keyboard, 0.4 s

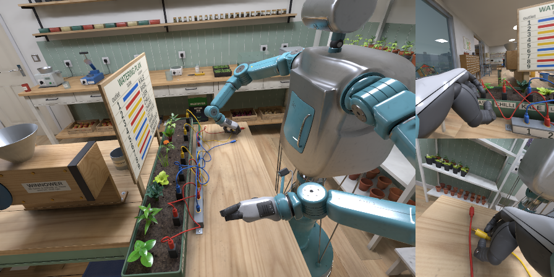R 113 656 1065, 10 94 31, 95 0 -31, 9, tips 18 30 106, 18 64 108, 7 44 74. L 27 482 364, -64 65 41, 74 41 53, 12, tips 17 -28 106, 17 -66 108, 6 -44 74. Base. Camera 652, -4 54 84, 100 7 0

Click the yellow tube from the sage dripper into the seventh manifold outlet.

R> w1 x6 index 1 -4 0
